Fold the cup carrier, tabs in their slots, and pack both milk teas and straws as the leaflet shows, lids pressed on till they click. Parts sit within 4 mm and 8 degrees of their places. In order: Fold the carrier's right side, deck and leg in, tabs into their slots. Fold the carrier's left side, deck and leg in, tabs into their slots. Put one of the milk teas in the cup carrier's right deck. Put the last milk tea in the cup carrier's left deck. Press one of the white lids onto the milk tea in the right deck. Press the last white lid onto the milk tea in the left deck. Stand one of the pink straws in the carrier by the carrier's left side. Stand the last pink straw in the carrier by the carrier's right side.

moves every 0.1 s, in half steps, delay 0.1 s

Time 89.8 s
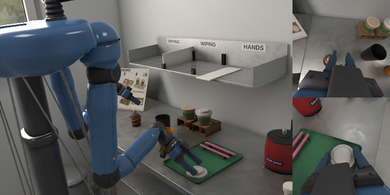C518 R537668523567568471460500408069e448636477 L472635659563571532545500411031e399637584

R502502499500500500497
hold
R500502500500500500497
hold
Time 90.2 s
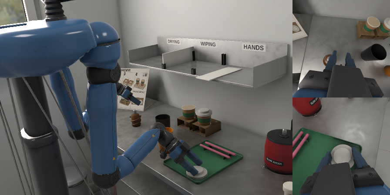C518 R537668522567568471460500408063e448636477 L472635659563571532545500411031e399637584

R502502499500500500497
R502500499
R500500500500500500497
hold
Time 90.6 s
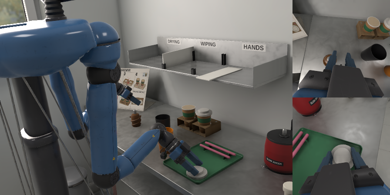C518 R537668522567568471460500408057e448636477 L472635659563571532545500411031e399637584

R500500500500500500497
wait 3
R500498500500500500497
hold
hold
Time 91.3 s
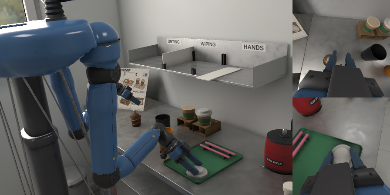C518 R537668522567568471460500408053e448636477 L472635659563571532545500411031e399637584

hold
R499482498500500500497
R499462498
R500448500
R501446504500498500500
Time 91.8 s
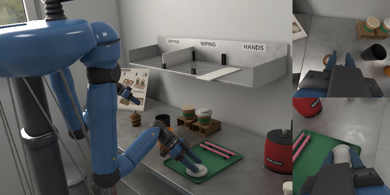C518 R537663522567568471460500408052e448636478 L472635659563571532545500411031e399637584

R502454526500494500500
R503462553500486500497
R505464579500480500500
R507464595500476500500
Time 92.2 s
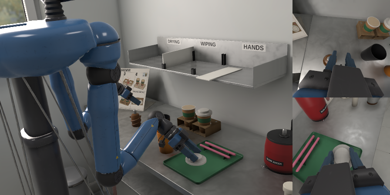C518 R537653530569568476467500405051e454637484 L472635659563571532545500411031e399637584

R507464602500474500500
R506466604500474500500
R504468605500474500500
R505472606500472500500
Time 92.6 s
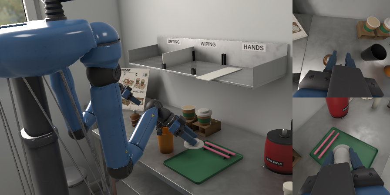C518 R539645553572568490486500401050e462637497 L472635659563571532545500411031e399637584

R506476608500472500500
R506480608502474499500
R507484608503474500500
R506488608501474502500
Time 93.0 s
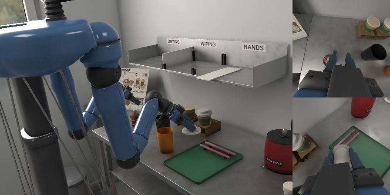C518 R540641577573568504506499400050e467635511 L472635659563571532545500411031e399637584

R506490608500474500500
R506490608500476500500
R506492608501476502500
R508492610503474500500
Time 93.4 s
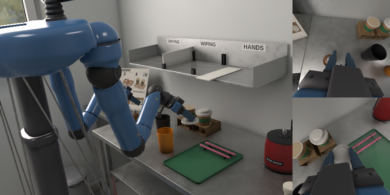C518 R542638601571568517525499403050e472629525 L472635659563571532545500411031e399637584

R508492610502474499500
R508492610500474500500
R508494607501474502500
R508498607503474500500
